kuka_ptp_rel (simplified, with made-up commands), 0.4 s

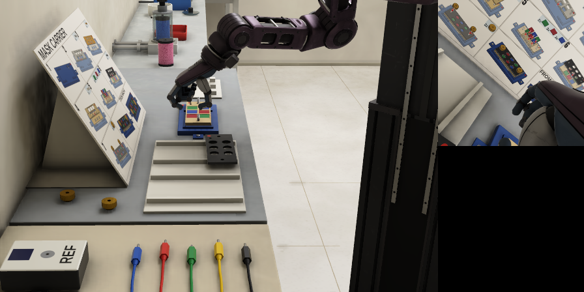R joints -34 14 32 123 9 -65 32, 245 -406 66, 0 0 -100, 69 -73 0, 21, tips 13 16 90, 14 62 91, 5 37 62, -8 34 55, -18 33 50. Torso joints 833. Base. Camera 1152 533 522, -67 -63 -38, -69 73 1

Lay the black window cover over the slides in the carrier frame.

PTP_REL {A1 -0.20, A2 0.21, A3 0.30, A4 -0.36, A5 0.56, A6 0.41, A7 -0.11}
SET_base({forward 73.9, left 72.3, turn_left 0.08})
